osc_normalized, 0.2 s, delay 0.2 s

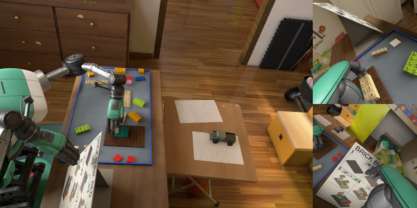R 423 -206 1032, 0 0 -100, 100 0 0, 96, tips 15 -12 123, 21 106 124, 4 106 125, -13 107 122, -28 104 102. L 573 91 844, -1 1 -100, 1 100 1, 59, tips 15 -10 124, 24 -83 125, 7 -83 125, -10 -42 56, -22 -42 51. Base. Camera 648 -717 1821, 10 70 -71, 99 -3 11

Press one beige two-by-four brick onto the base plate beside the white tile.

[0.000, 0.000, 0.000, 0.000, 0.000, 0.000, -1.00, 0.000, 0.000, 0.000, 0.000, 0.000, 0.000, 0.000, 0.000, 0.000, 0.000, 0.000, 0.000, 0.000, 0.000, 0.000, 0.002, -0.002, -0.013, 0.000, 0.000, 0.000, 0.08, 0.000, 0.000, 0.000, 0.000, 0.000, 0.000, 0.000, 0.000, 0.000, 0.000, 0.000, 0.000, 0.000, 0.000, 0.000, 0.000, 0.000, 0.000]
